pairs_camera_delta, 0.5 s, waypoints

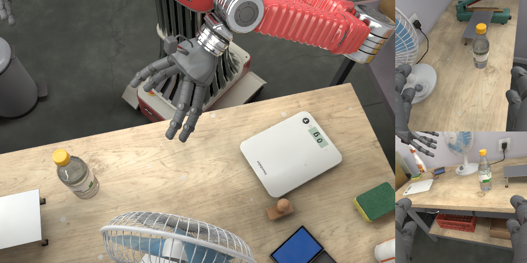R -385 -307 912, 53 85 -4, -85 53 -2, 126, tips 18 -74 147, 18 74 147, -18 74 147, -18 -74 147. L -74 -46 745, -61 72 33, -52 -68 53, 126, tips 18 74 147, 18 -74 147, -18 -74 147, -18 74 147. Camera 940, 0 -43 -90

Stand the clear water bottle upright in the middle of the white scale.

R: position x=+0 y=+0 z=+0 | L: position x=-173 y=+48 z=+28 rotation rx=+16.1 ry=-4.3 rz=-17.2
